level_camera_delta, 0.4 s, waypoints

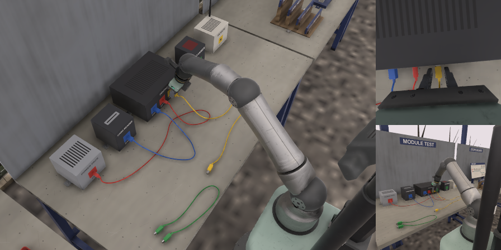R -54 1163 1074, -28 94 18, 56 1 83, 30. Camera 1217, 0 79 61, 100 -1 0

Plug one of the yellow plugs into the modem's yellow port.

R500501499510498498500
